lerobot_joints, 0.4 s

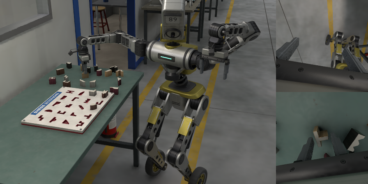R joints 93 117 -88 101 90 -94 15, 205 -594 49, 0 0 -100, -51 -86 0, 43. L joints 13 134 6 102 137 -98 13, 302 385 294, 0 0 -100, 0 -100 0, 110. Torso joints 288. Base. Camera 1714 1011 907, -72 -55 -42, -60 80 -1
{"right_j1.pos": 92.5, "right_j2.pos": 116.8, "right_j3.pos": -88.2, "right_j4.pos": 101.1, "right_j5.pos": 89.6, "right_j6.pos": -94.3, "right_j7.pos": 15.1, "right_grip.pos": 39, "left_j1.pos": 12.8, "left_j2.pos": 133.6, "left_j3.pos": 6.1, "left_j4.pos": 102.4, "left_j5.pos": 136.7, "left_j6.pos": -98.2, "left_j7.pos": 13.3, "left_grip.pos": 100, "t1.pos": 287.5, "forward.pos": 0.0, "left.pos": 0.0, "turn_left.pos": 0.0}

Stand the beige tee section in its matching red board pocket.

{"right_j1.pos": 92.4, "right_j2.pos": 116.9, "right_j3.pos": -90.3, "right_j4.pos": 101.2, "right_j5.pos": 89.3, "right_j6.pos": -92.1, "right_j7.pos": 15.1, "right_grip.pos": 39, "left_j1.pos": 12.7, "left_j2.pos": 133.8, "left_j3.pos": 6.3, "left_j4.pos": 101.9, "left_j5.pos": 136.9, "left_j6.pos": -98.5, "left_j7.pos": 13.1, "left_grip.pos": 100, "t1.pos": 284.6, "forward.pos": 0.0, "left.pos": 0.0, "turn_left.pos": 0.0}
